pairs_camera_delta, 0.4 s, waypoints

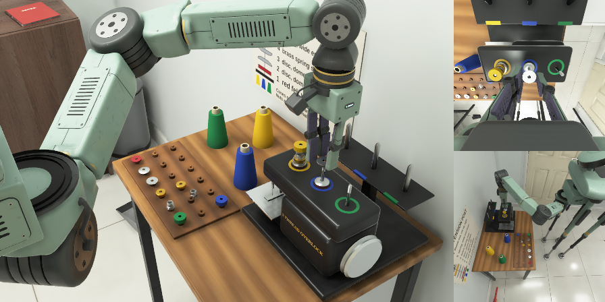R 172 6 831, 3 81 59, 50 50 -71, 25. Base. Camera 715, -3 -80 -59

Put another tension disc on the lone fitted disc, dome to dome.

position x=+1 y=+20 z=+16 grip=-6 | base forward=+0 left=+0 turn_left=+0.0
